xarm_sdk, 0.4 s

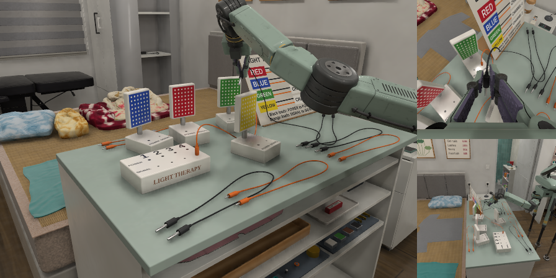R 869 132 1094, 37 -54 -75, -81 -58 2, 12. Base. Camera 51 897 1272, 74 -57 -36, -61 -80 1
arm.set_servo_cartesian([868.6, 131.9, 1094.0, 178.7, -41.2, -53.6])
arm.set_gripper_position(87)
base.move(0.0, 0.0, 0.0)

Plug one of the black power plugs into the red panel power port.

arm.set_servo_cartesian([906.9, 222.8, 1081.8, 179.0, -48.7, -43.2])
arm.set_gripper_position(0)
